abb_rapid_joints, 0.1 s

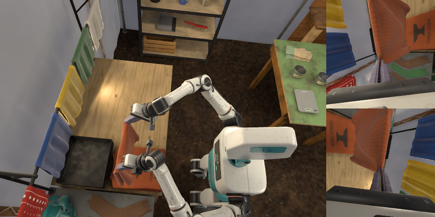R joints 132 22 -104 70 -82 80 -44, 633 -140 1260, 62 1 -79, 79 0 62, 5. L joints 122 17 -86 66 -96 90 -41, 632 97 1260, 62 0 -79, -79 0 -62, 5. Torso joints 349. Base. Camera 475 303 2304, -2 -46 -89, -100 -7 6
T_ROB_R: MoveAbsJ [132.5,22.4,-104.0,69.9,-81.6,79.6,-43.7], vmax, fine, tool0;
T_ROB_R: g_MoveTo 5.3;
T_ROB_L: MoveAbsJ [122.0,16.6,-85.7,66.0,-96.4,90.2,-41.0], vmax, fine, tool0;
T_ROB_L: g_MoveTo 5.3;
Set_torso [349.1];
Set_base [0.0,0.0,0.0];

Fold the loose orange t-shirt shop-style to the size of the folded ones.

T_ROB_R: MoveAbsJ [131.2,20.9,-104.6,67.7,-85.0,75.8,-43.8], vmax, fine, tool0;
T_ROB_R: g_MoveTo 4.1;
T_ROB_L: MoveAbsJ [121.1,16.6,-86.4,64.7,-99.6,86.0,-41.9], vmax, fine, tool0;
T_ROB_L: g_MoveTo 4.1;
